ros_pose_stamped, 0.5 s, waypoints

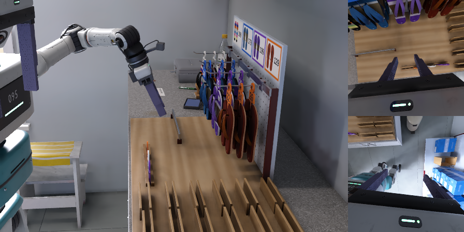R 311 -311 1345, 0 0 -100, 0 -100 0, 128. L 467 369 1084, 39 8 -92, 21 -98 0, 58. Base. Camera 643 -953 1572, -9 93 -36, 99 10 1
right_pose: {position: {x: 0.3115, y: -0.3112, z: 1.3447}, orientation: {x: 1.000, y: 0.000, z: 0.000, w: 0.000}}
right_gripper: {position: 0.1280}
left_pose: {position: {x: 0.4670, y: 0.3688, z: 1.0838}, orientation: {x: -0.973, y: -0.102, z: -0.204, w: 0.021}}
left_gripper: {position: 0.0582}
base: {forward: 0.0000, left: 0.0000, turn_left: 0.000}

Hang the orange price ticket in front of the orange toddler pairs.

right_pose: {position: {x: 0.3116, y: -0.3115, z: 1.3447}, orientation: {x: 1.000, y: 0.000, z: 0.000, w: 0.000}}
left_pose: {position: {x: 0.4178, y: 0.3011, z: 1.0092}, orientation: {x: -0.975, y: -0.101, z: -0.199, w: 0.019}}
